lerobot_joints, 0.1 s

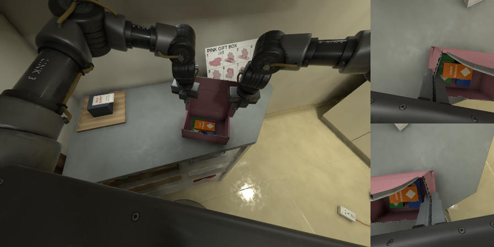R joints 104 16 -110 97 -69 -3 -17, 580 -122 190, 24 2 -97, 12 -99 1, 2. L joints 102 13 -108 95 -71 -3 -15, 579 99 188, 24 -1 -97, -11 -99 -2, 2. Torso joints 827. Base. Head 11 54. Camera 121 15 653, 57 12 -81, 20 -98 0
{"right_j1.pos": 103.7, "right_j2.pos": 16.3, "right_j3.pos": -109.9, "right_j4.pos": 97.2, "right_j5.pos": -69.1, "right_j6.pos": -2.6, "right_j7.pos": -16.6, "right_grip.pos": 2, "left_j1.pos": 102.2, "left_j2.pos": 13.1, "left_j3.pos": -107.7, "left_j4.pos": 94.8, "left_j5.pos": -71.4, "left_j6.pos": -3.1, "left_j7.pos": -14.9, "left_grip.pos": 2, "t1.pos": 826.7, "forward.pos": 0.0, "left.pos": 0.0, "turn_left.pos": 0.0, "pan.pos": 11.5, "tilt.pos": 54.3}

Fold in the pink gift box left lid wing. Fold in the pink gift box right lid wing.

{"right_j1.pos": 102.6, "right_j2.pos": 15.2, "right_j3.pos": -109.6, "right_j4.pos": 102.4, "right_j5.pos": -70.6, "right_j6.pos": -10.4, "right_j7.pos": -1.6, "right_grip.pos": 0, "left_j1.pos": 103.6, "left_j2.pos": 11.1, "left_j3.pos": -111.3, "left_j4.pos": 100.1, "left_j5.pos": -69.6, "left_j6.pos": -8.9, "left_j7.pos": 0.5, "left_grip.pos": 0, "t1.pos": 825.8, "forward.pos": 0.0, "left.pos": 0.0, "turn_left.pos": 0.0, "pan.pos": 11.3, "tilt.pos": 54.3}
